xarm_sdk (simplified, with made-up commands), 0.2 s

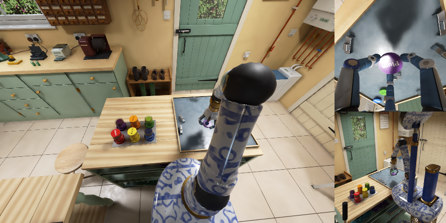R 430 -149 105, 1 -2 -100, 91 41 0, 50, tips 0 -33 146, 29 17 146, -29 16 146. Base. Head -4 50. Camera 17 145 742, 64 -5 -77, -8 -100 0
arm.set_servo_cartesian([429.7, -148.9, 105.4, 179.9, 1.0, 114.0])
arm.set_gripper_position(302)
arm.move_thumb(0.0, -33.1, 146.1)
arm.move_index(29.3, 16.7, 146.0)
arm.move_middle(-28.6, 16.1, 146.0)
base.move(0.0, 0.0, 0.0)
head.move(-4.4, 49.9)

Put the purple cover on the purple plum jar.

arm.set_servo_cartesian([437.1, -92.4, 110.1, 180.0, 0.4, 118.4])
arm.set_gripper_position(212)
arm.move_thumb(0.0, -23.7, 143.5)
arm.move_index(16.4, 9.9, 142.0)
arm.move_middle(-16.4, 9.6, 141.6)
